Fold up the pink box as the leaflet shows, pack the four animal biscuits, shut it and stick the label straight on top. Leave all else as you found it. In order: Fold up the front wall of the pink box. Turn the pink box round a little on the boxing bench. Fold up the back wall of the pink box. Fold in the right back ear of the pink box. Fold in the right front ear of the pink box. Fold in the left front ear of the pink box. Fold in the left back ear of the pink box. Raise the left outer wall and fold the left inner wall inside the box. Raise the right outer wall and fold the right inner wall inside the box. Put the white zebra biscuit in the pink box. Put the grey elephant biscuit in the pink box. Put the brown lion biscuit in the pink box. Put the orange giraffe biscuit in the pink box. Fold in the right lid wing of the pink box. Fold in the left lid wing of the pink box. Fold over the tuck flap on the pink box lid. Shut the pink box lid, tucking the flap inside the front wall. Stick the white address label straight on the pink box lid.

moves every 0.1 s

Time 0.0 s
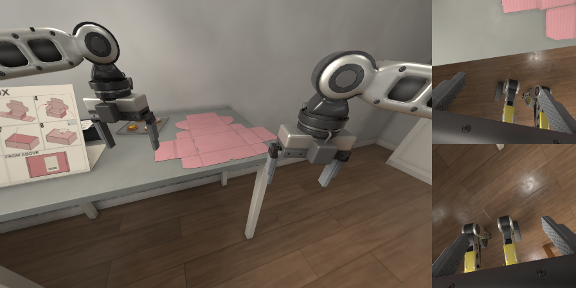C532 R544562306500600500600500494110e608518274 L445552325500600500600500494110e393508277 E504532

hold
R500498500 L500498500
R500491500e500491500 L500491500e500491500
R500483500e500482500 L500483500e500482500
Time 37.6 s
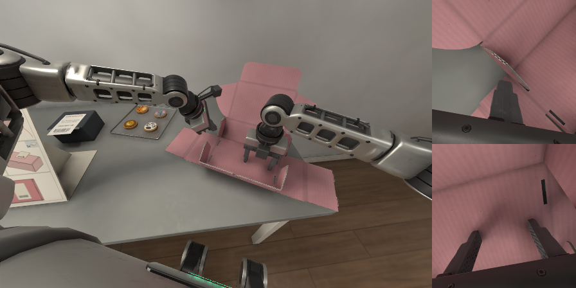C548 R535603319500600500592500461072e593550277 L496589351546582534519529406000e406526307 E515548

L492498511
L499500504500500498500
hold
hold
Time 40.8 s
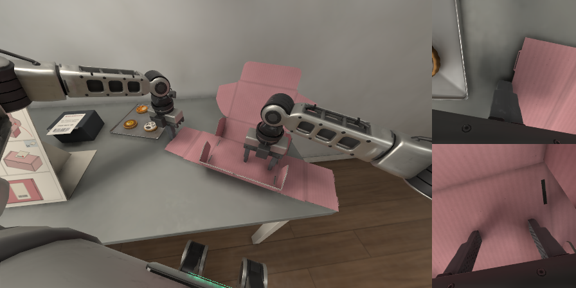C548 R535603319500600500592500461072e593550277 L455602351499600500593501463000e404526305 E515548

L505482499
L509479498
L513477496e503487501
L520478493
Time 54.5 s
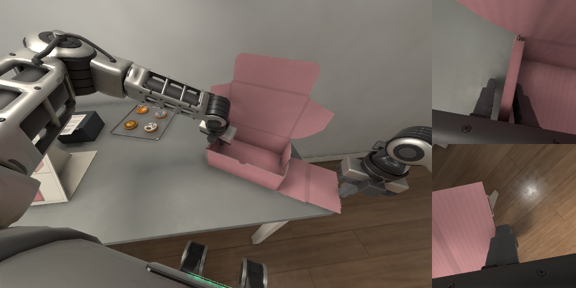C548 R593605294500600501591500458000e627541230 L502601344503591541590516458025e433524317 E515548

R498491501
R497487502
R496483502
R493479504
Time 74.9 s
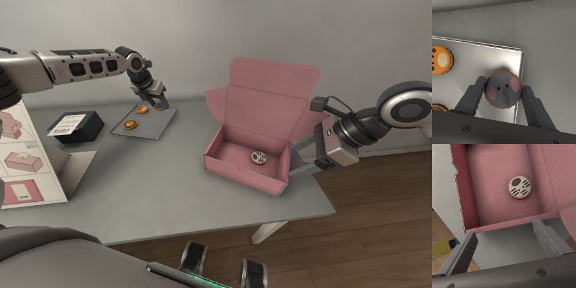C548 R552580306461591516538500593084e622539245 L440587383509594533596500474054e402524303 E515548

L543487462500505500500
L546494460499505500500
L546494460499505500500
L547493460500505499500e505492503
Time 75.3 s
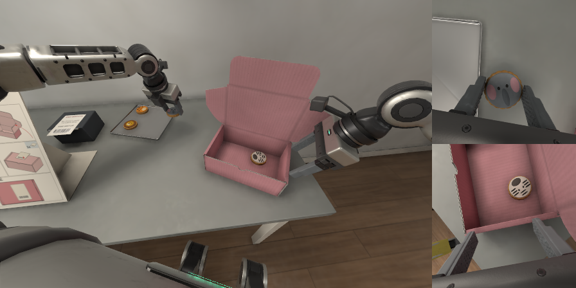C548 R552580306461591516538500593084e622539245 L460584366511594532594501467054e400522301 E515548

L547493460500505499500e508490505
L546492459499504500500e513489508
L546491460499503500500
L547490461
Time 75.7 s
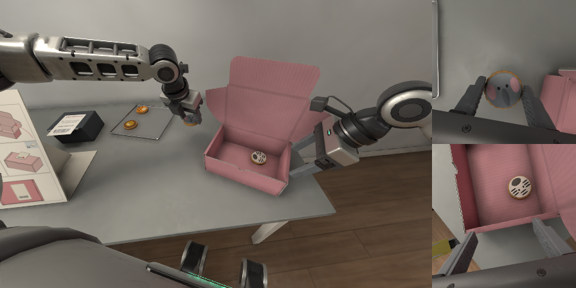C548 R552580306461591516538500593084e622539245 L477580351513594532593500462054e405517305 E515548

L547490462
L548491463e536488516
L549492464e543488516
L550494464e547490515
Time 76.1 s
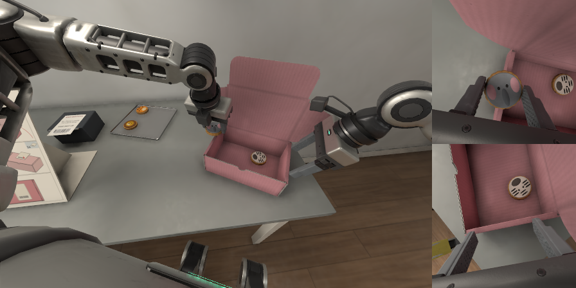C548 R552580306461591516538500593084e622539245 L501576333513594531592500462054e420513312 E515548

L551496465e551491512
L551497466e555492508
L550499466e555496505
L547508469e555502502
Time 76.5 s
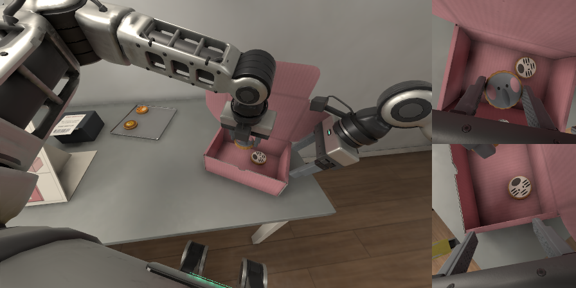C548 R552580306461591516538500593084e622539245 L523576318513594531592500462054e443510316 E515548

L541522473e550510500
L525541484e535521501
L510553494e518528503
L501548499
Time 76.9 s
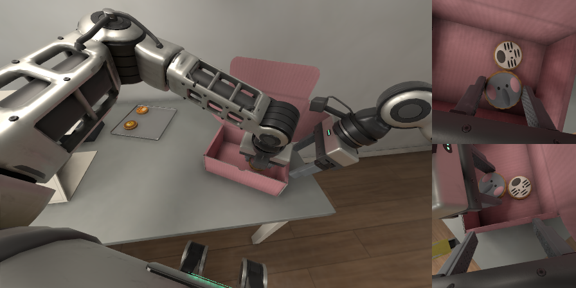C548 R552580306461591516538500593084e622539245 L532594312513594531592500462054e460517316 E515548

L499536500
L500522500
L499514500
L500506500
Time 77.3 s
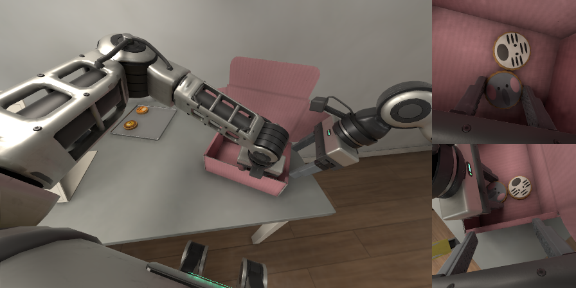C548 R552580306461591516538500593084e622539245 L532603312513594531592500462055e461524317 E515548

hold
hold
L500500500500500500511
hold
hold
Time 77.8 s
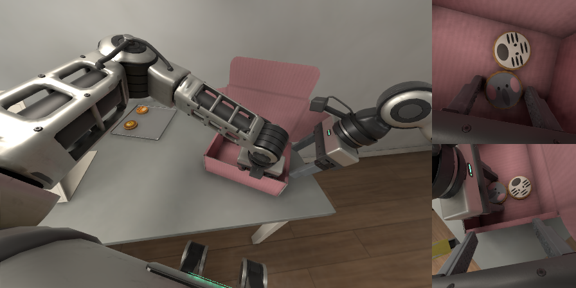C548 R552580306461591516538500593084e622539245 L532603312513594531592500462066e461525317 E515548

hold
L500485500
L500459501e495474498
L494441503
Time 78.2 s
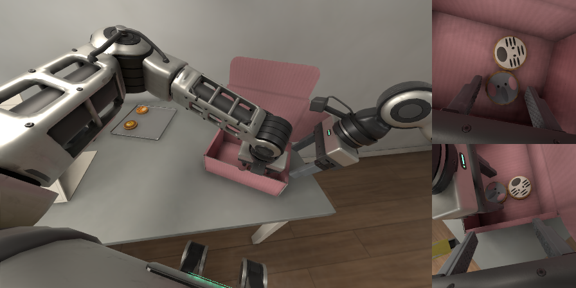C548 R552580306461591516538500593084e622539245 L532595312513594531592500462066e460520316 E515548

L485439507
L470454514500496500500
L454476522500490500500
L443493527500484501500e449493496
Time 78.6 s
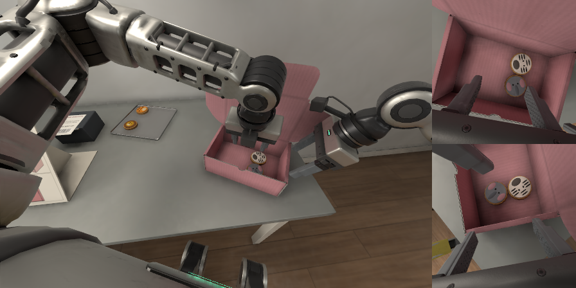C548 R552580306461591516538500593084e622539245 L520575318511594532595500468066e444510316 E515548

L440500529500480501500
L440501529500477500500
L439502529500477500500
L440501528500477501500e455505486
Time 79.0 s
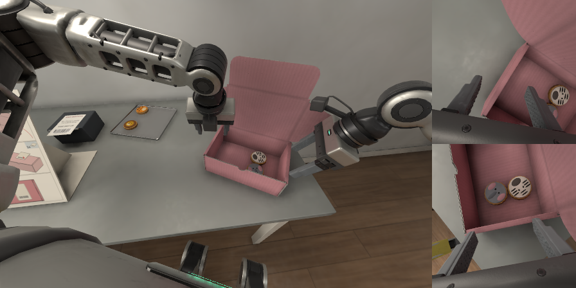C548 R552580306461591516538500593084e622539245 L494575330501594534600499499066e422510312 E515548

L440501528500477501500e460502483
L440501529500477500500
L440501529500477500500
L440501529500477501500
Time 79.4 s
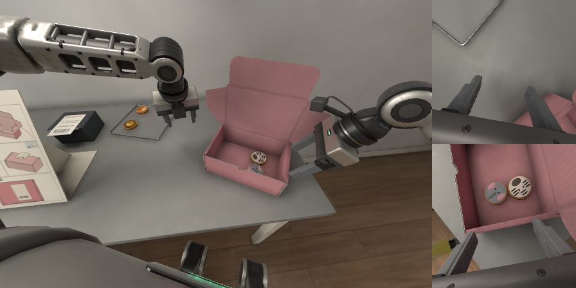C548 R552580306461591516538500593084e622539245 L467576343489594532594499533066e405513304 E515548

L440501528500477501500e475507483
L440503528500478501500e480506485
L441505528500478500500e484505487
L441508527501477500500
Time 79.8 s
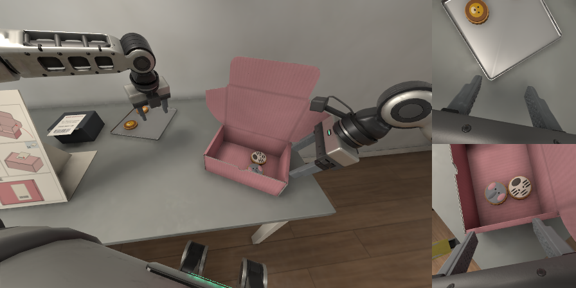C548 R552580306461591516538500593084e622539245 L441577355479594526578500563066e396516297 E515548

L440511526501477501500
L441515526500478501500
L442518526500478500500
L450520522500480500500
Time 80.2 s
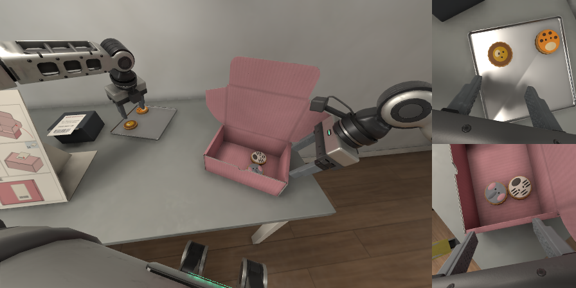C548 R552580306461591516538500593084e622539245 L419582364472594518556500583066e394521296 E515548

L464520516501484501500e506505506
L480514510501490501500
L492506504
hold
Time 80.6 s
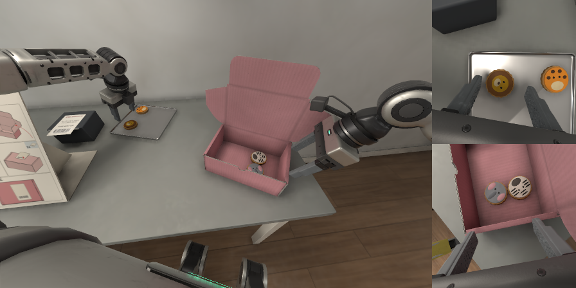C548 R552580306461591516538500593084e622539245 L405589370469594513538500593066e396522298 E515548

hold
L501500501
hold
hold
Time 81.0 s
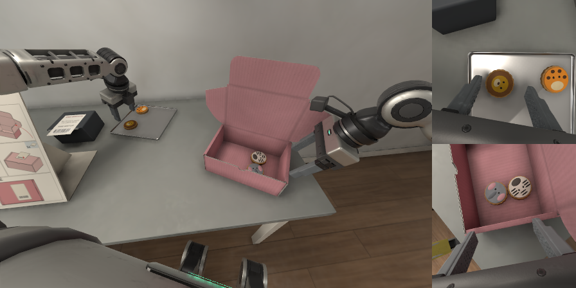C548 R552580306461591516538500593084e622539245 L405589370469594513538500592066e396522298 E515548

L501522499
L501541498
L499535498
L500516499
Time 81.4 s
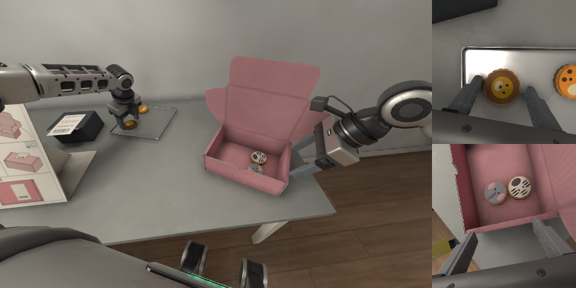C548 R552580306461591516538500593084e622539245 L405601369468594513538500592066e397526299 E515548

hold
L500501500
L500500500500500500497
L500500500
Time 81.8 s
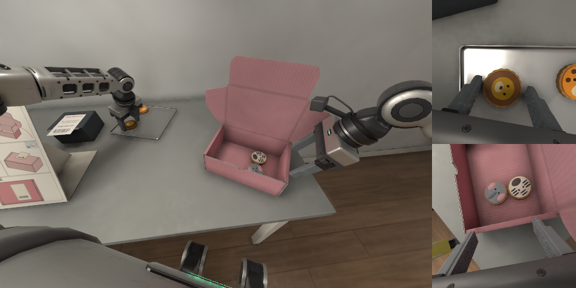C548 R552580306461591516538500593084e622539245 L405602370469594513538500592062e397527299 E515548

L500500500500500500497
hold
L500500500500500500497
hold
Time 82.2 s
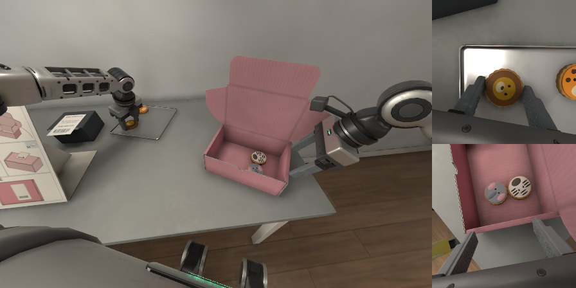C548 R552580306461591516538500593084e622539245 L405602370469594513538500592056e397527299 E515548

L500500500500500500497
hold
L500500500500500500497
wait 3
L500486500
